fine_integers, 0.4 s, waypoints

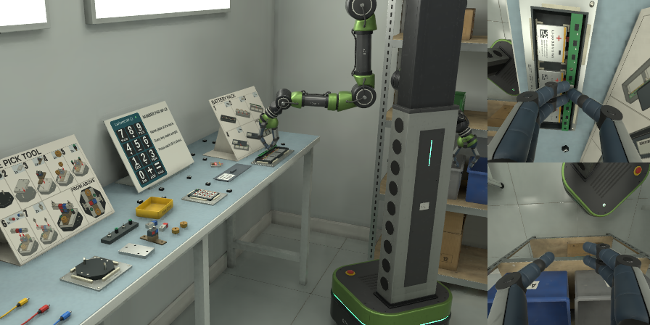R 30 -381 815, 0 0 -100, 67 74 0, 43, tips 0 -30 145, 12 29 147, -12 29 147. L 263 547 933, 0 0 -100, 71 71 0, 0, tips 0 7 144, 12 -7 146, -12 -7 146. Base. Camera -1946 1471 1632, 89 -33 -31, -34 -94 0
3004,-38107,81549,11283,29310,-73,4270,0,-3044,14507,1152,2936,14663,-1151,2936,14670,26345,54700,93332,-12029,-29018,17,0,0,680,14410,1152,-683,14595,-1151,-683,14596,0,0,0

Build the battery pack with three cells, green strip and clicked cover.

3003,-38125,81539,11285,29317,-65,4286,0,-3049,14503,1152,2909,14616,-1151,2907,14622,26461,54628,93090,-12059,-29096,12,0,0,-2,14096,1151,-41,14331,-1151,-94,14358,4,-6,-2
